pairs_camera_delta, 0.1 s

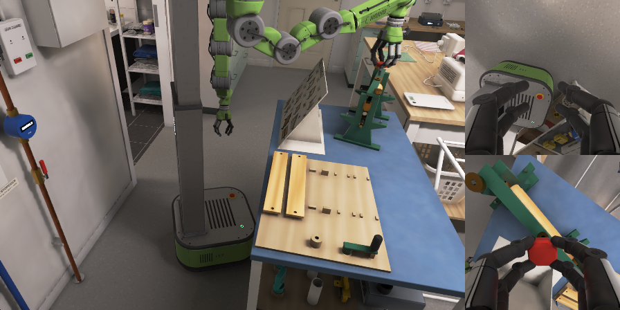R 616 -376 1311, -3 82 57, 38 54 -75, 22, tips 19 -19 145, 18 19 145, -18 17 145, -18 -17 145. L -58 -139 2008, -4 92 38, 91 -12 40, 40, tips 18 28 147, 18 -27 147, -18 -27 147, -18 27 147. Base. Camera 1574, 3 -82 -56

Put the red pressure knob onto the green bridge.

R: position x=-1 y=+3 z=+1 grip=-15 thumb thumb_x=-1 thumb_y=+24 thumb_z=-12 index index_x=+2 index_y=-36 index_z=-20 middle middle_x=+2 middle_y=-32 middle_z=-16 ring ring_x=+2 ring_y=+33 ring_z=-18 | L: position x=+0 y=+0 z=+0 grip=+1 thumb thumb_x=+0 thumb_y=+0 thumb_z=+0 index index_x=+0 index_y=+0 index_z=+0 middle middle_x=+0 middle_y=+0 middle_z=+0 ring ring_x=+0 ring_y=+0 ring_z=+0 | base forward=+0 left=+0 turn_left=+0.0
